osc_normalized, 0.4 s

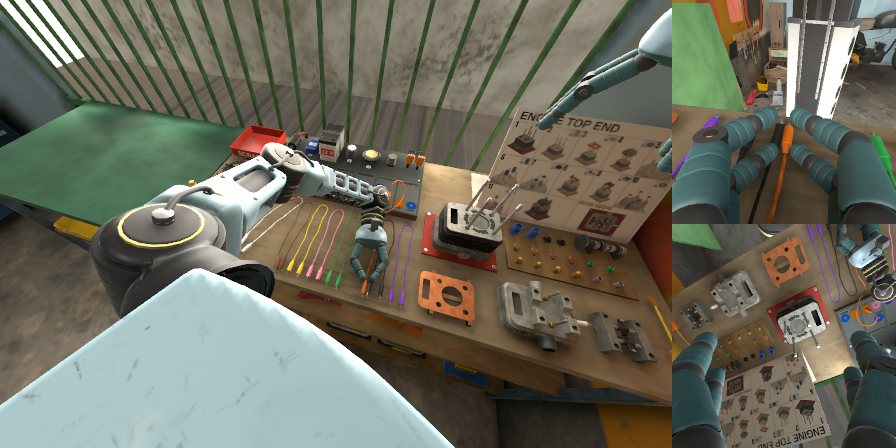R 548 -25 1228, 0 0 -100, 0 100 0, 112, tips 19 -66 131, 19 66 131, -19 66 131, -19 -66 131. L 336 152 851, -80 -55 -26, -57 82 0, 10, tips 19 13 131, 19 -13 131, -19 -13 131, -19 14 131. Base. Head 43 54. Camera 108 51 1400, 43 40 -81, 68 -74 0

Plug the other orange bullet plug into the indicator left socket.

[0.000, 0.000, 0.000, 0.000, 0.000, 0.000, -1.00, 0.000, 0.000, 0.000, 0.000, 0.000, 0.000, 0.000, 0.000, 0.000, 0.000, 0.000, 0.000, -0.018, -0.008, -0.016, 0.000, 0.000, 0.000, 0.86, 0.000, -0.010, 0.000, 0.000, 0.018, 0.004, 0.000, 0.010, 0.003, 0.000, -0.017, 0.004, 0.000, 0.000, 0.000, 0.000, 0.000]
